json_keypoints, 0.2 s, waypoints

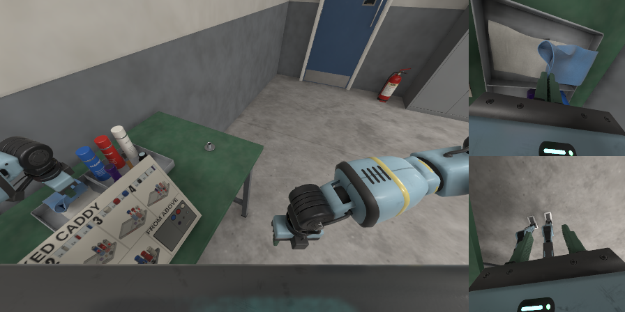R 274 -153 103, 1 1 -100, 1 -100 -1, 58. L 418 556 130, 7 18 -98, 42 88 20, 3. Base. Head 0 46. Camera 94 0 642, 70 0 -72, 0 -100 0
{"right": {"points": [272.5, -154.1, 223.3, 273.3, -114.3, 103.5, 274.0, -192.5, 103.1]}, "left": {"points": [409.8, 533.7, 247.7, 423.1, 565.9, 132.3, 413.5, 545.8, 127.8]}, "base": [0.0, 0.0, 0.000], "head": [0.002, 0.799]}

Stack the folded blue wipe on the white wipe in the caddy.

{"right": {"points": [272.5, -154.1, 223.2, 273.3, -114.3, 103.4, 274.0, -192.5, 103.0]}, "left": {"points": [403.0, 521.1, 231.4, 414.8, 549.3, 114.9, 406.0, 531.1, 111.4]}, "base": [0.1, -0.1, 0.000], "head": [0.000, 0.799]}
